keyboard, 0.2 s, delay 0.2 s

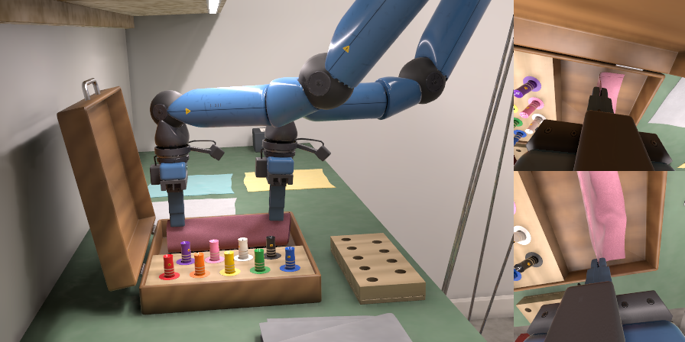R 24 367 1221, -8 100 0, -7 0 100, 2. L -176 367 1207, 0 100 0, -7 0 100, 2. Base. Camera 449, -1 22 98, 100 4 0

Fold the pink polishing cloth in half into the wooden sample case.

R> d1 f13 s14 L> d1 f13 s14 x2
